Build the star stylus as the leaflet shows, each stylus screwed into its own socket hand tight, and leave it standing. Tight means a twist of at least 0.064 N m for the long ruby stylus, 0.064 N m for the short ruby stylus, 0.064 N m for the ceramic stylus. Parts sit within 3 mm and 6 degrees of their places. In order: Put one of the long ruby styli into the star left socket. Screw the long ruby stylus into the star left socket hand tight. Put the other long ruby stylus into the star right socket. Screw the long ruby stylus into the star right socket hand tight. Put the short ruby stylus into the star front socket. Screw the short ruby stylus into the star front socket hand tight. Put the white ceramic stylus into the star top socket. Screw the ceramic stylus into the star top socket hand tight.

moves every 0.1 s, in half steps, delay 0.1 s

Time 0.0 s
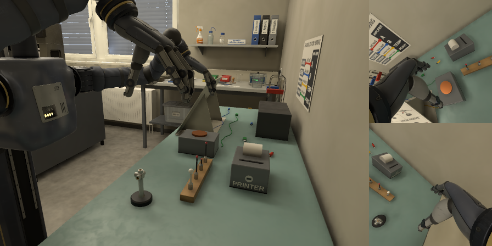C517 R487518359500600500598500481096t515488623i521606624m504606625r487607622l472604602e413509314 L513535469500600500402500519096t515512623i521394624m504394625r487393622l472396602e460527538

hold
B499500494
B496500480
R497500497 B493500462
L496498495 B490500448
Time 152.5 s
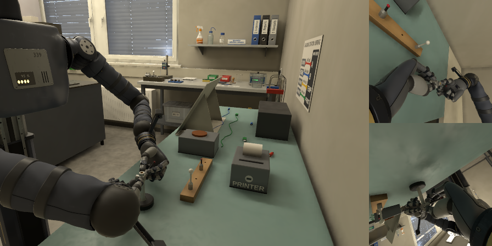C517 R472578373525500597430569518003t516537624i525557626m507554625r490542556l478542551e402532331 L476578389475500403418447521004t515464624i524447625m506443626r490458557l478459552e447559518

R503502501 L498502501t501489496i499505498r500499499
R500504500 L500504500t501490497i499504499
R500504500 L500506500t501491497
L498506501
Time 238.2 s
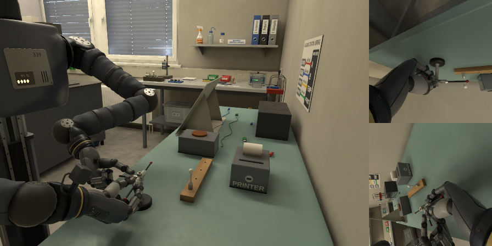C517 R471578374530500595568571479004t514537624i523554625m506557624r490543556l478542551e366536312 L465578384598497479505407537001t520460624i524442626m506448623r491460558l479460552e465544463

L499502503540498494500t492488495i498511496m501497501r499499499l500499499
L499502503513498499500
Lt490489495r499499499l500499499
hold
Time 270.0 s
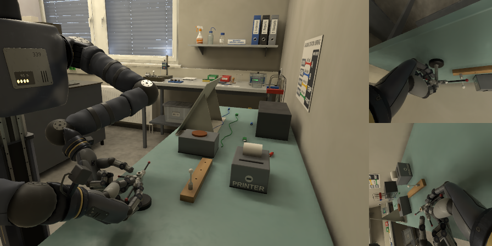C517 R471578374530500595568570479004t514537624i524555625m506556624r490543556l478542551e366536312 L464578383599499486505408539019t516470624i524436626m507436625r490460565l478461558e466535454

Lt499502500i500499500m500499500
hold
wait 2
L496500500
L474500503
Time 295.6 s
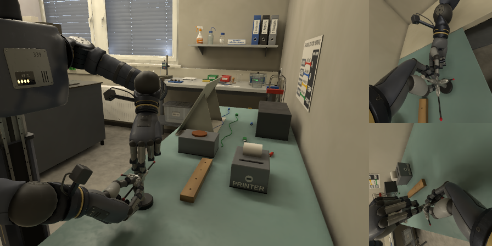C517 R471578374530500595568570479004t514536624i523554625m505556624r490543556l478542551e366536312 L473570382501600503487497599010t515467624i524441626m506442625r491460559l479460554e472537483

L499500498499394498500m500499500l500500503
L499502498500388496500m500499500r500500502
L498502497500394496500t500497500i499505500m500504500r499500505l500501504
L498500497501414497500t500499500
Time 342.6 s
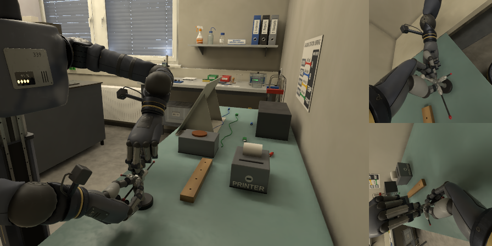C517 R471578374530500595568570479004t514537624i524554625m505556624r490543556l478542551e366536312 L473571382501600503519497598019t517470624i525435626m507436625r490459559l479460554e477523482

Ri498493497m501498500 L499500498497432499500t499500500r500500502l500500502
L499500498499446498500t499500500r500500502
L499500498499466498500m500501500l500500502
L500500500500484500500r500500502
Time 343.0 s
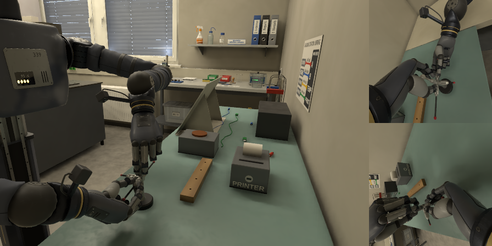C517 R471578374530500595568571479004t514537624i524554625m506556625r490543556l478542551e366536312 L473570382501600502475498597019t516470624i524436625m506435625r490459563l478460556e477523485

Lr500500502l500500502
L502500499
L502500499500500500500
L502500499501498502500r500501501l501500501
L502502499505494513500
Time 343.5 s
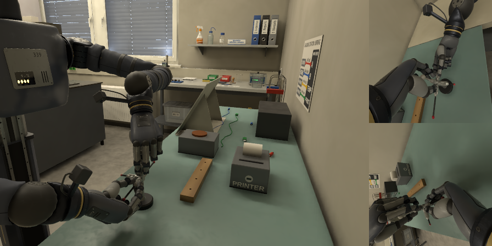C517 R471578374530500595568571479004t514537624i524554625m507556625r490543556l478542551e366536312 L473570382501600502471498596019t515470624i524436625m507436625r490459565l478460558e477523484

L504502500508492523500t500496500i499503500m500503500
L504500500505494518500t500495500i499504500m500504500
Lt500495500m500504500
Lt500495500i500504500m500504500
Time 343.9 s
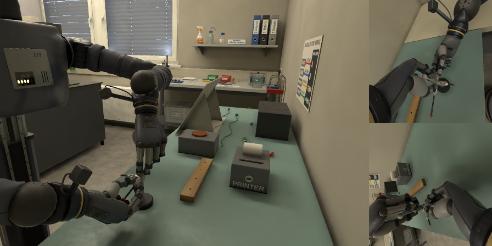C517 R471578374530500595568571479004t514536624i524554625m507556625r490543556l478542551e366536312 L474570382489599506467491594014t515467624i524438625m507438625r490460566l479460559e477523483

Lt500496500i500504500m500504500
Lt500495500i500502500m500504500
Lt500501500i500499500m500504500
Lm500502500
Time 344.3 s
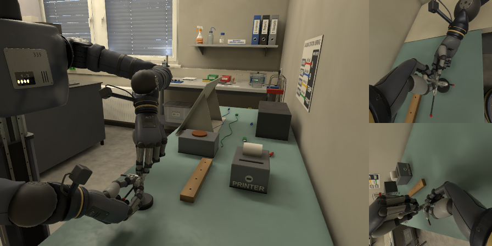C517 R471578374530500595568571479004t514536624i524554625m507556625r490543556l478542551e366536312 L474570382489599506467491594007t515464625i524440626m507444625r490460566l479460559e477523483

Lt501491497i499505499m499503499r500500499
Rm499497498 Lt501483495i499508498m499505497r500500497l500500497
Lt501488497i499506499m500504498
Lt501488496i499507498m500504498r500500497
L500500500500502500500t501487495i498509497m500505498r500500497l501499498
L501500497500508500500t501486494m500505497r500500497l501499498
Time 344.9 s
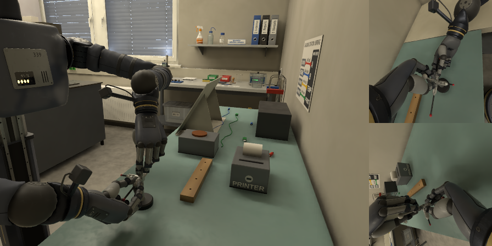C517 R471578374530500595568570479004t514537624i524554625m506556624r490543556l478542551e366536312 L474570382489599506467491594004t515462624i524440626m506445625r490460563l479460556e477523483

L501500497498516501500t501486495r500500497l500499498
L500500500497524502500r500500497l500500498
L500500500497530504500l500500498e501496502
L500500500497532502500m500504498r500499497l500500498
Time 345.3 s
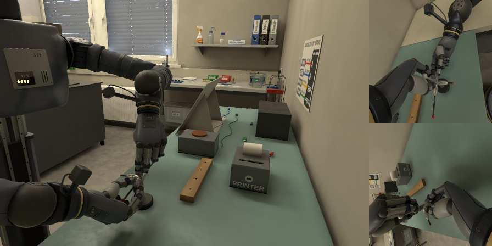C517 R471578374530500595568571479004t514536624i524554625m506556624r490543556l478542551e366536312 L474570382489599506478492597003t516461624i524441626m506446624r491460560l479459554e477523483

L500500500497532502500
L500500500495532503500
L499500498495534503500t498487495i499511496m500502499r499499499l500499499
L500500500497534502500
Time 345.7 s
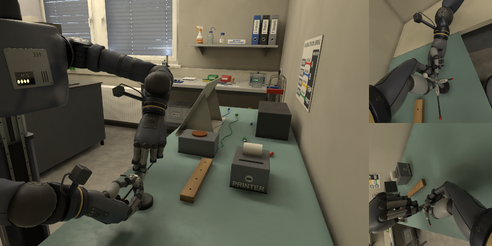C517 R471578374530500595568571479004t514536624i524554625m506556624r490543556l478542551e366536312 L474570382489599506502495600003t518461624i523440626m506447624r491459557l479459552e477524483

L500500500497532504500
L500500500497532504500t496487495r500498499
L499498498497534502500t496485494i497512496
L499498498497534502500t496483493i497513495m500501500
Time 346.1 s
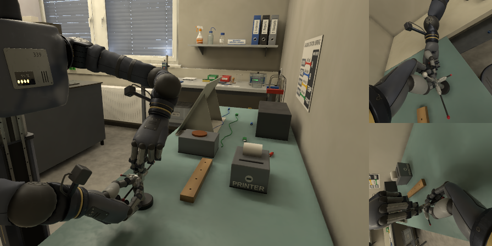C517 R471578374530500595568571479004t514536624i524554625m506556624r490543556l478542551e366536312 L474571382488599506527497596001t518461624i525440626m506448623r490458556l478458551e476526480

L500498500497534502500t496481492i497514494m500502499
L500498500497532502500i497515494
L500498500497532502500
L498498501497534502500t495482493m500501500e498494471
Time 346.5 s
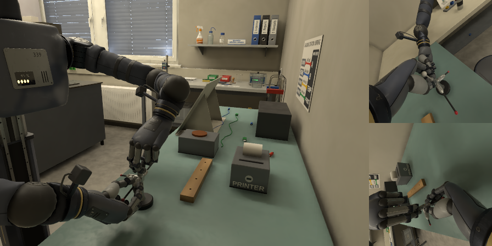C517 R471578374530500595568571479004t514536624i524554625m506556624r490543556l478542551e366536312 L474571382489599506550501587000t518459624i525440626m506449623r490457556l478458551e475527475

L497498499497532502500t496487495i497512496
L499498498498518501500t498496499i499504499
Lt499501500i500499500m500498500
L498500501498498488500t499503500i500498500m500496500
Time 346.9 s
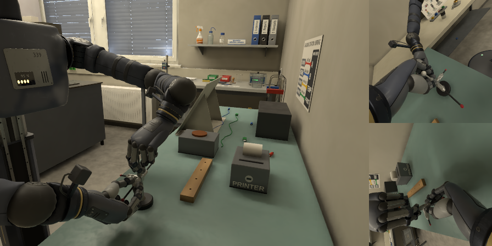C517 R471578374530500595568571479004t514536624i524554625m506556624r490543556l478542551e366536312 L474571382489599506567503574000t520459624i525440626m505450623r490457556l478458551e475526470

L497500502495494475500t499504500i500497500m500495501
L497498502496478481500t499504500i500496500m500494501
L498498501498456492500t497508500i499495500m501489502r500502504l501502502
L499502503501434497500t497506500i499499500m501488502r500501504l501503503
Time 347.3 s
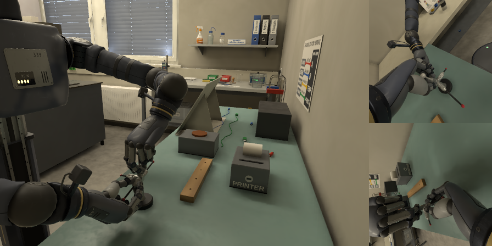C517 R471578374530500595568571479004t514536624i524554625m506556624r490543556l478542551e366536312 L474570382500600503561497579007t519464624i525437626m505446623r490457556l478458551e476525475

L501502502501422497500t497505500m501490502r500502507l500501504
L500500500499416498500m500497501l500501503e498512533
L497500499499412498500m500501500r500500504e487540518
L497500499498408497500m500502500r500500502l500500502
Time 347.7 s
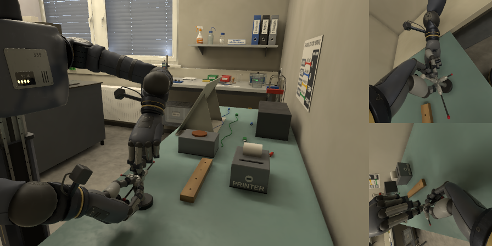C517 R471578374530500595568571479004t514536624i524554625m506556624r490543556l478542551e366536312 L474570382500600504510496599020t516470624i524435626m506434625r490459562l478460555e476526484

L499500498500404496500t499500500r500500502l500500502
L501500497501402497500r500500502
L501500497501400497500r500500502l501500502
L499500498500416496500
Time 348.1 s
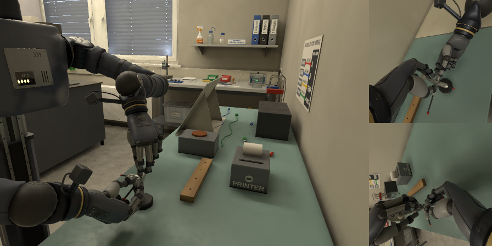C517 R471578374530500595568571479004t514536624i524554625m506556624r490543556l478542551e366536312 L473570382500600503442497582019t515470624i524436626m506436625r490459565l478461558e474533480

L499502498501446497500l500500502e492502457
L500502500502472499500l500500501
L501500502502488499500
hold
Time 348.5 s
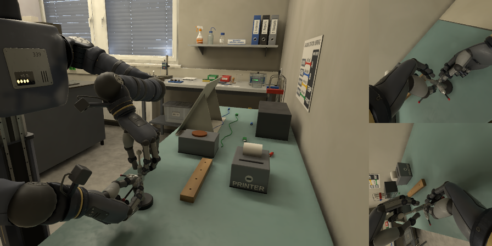C517 R471578374530500595568570479004t514536624i524554625m506556624r490543556l478542551e366536312 L473570382501600502413499548019t515470624i524436626m506436625r490459566l478461560e472534471

hold
hold
L500502496514500497500
L497502495524498494500t500497500i500506499m500504500
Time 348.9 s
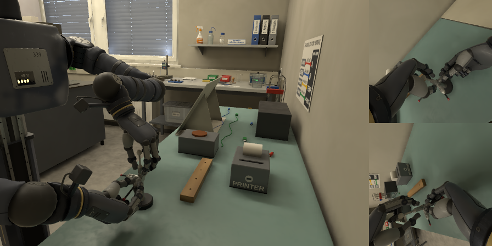C517 R471578374530500595568571479004t514536624i524554625m506556624r490543556l478542551e366536312 L473570382501600504412499547019t515470624i524436626m506436625r490459566l479461560e472535470

L497500495518498495500t500496500m500505500
Li500506500m500505500
Lt500497500i500504500m500505500
Lt500497500i500505500m500505500
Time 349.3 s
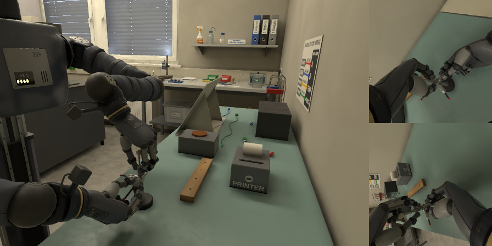C517 R471578374530500595568570479004t514536624i524554625m506556624r490543556l478542551e366536312 L473571382504599515411497546010t515466624i524441626m506441625r490459566l479461560e471532464

Rt503515495m500498500 L500500500t500497500i500501500m500505500
Lt500501500m500505500
Lt500497499i499503499m500502499
Lt501489496i498508497m499504497r500500498l500500498
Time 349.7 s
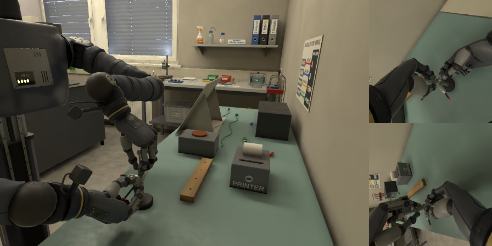C517 R471578374530500595568571479004t514536624i524554625m506556625r490543556l478542551e366536312 L473570382504599515411497546007t515466624i524442626m507446626r490459566l479461560e471532464

Lt502484495i498510497m499506496r500500497l501500497
Li498509497
Lr500500497l501499497
L500500500501502502500m500504498r500500497
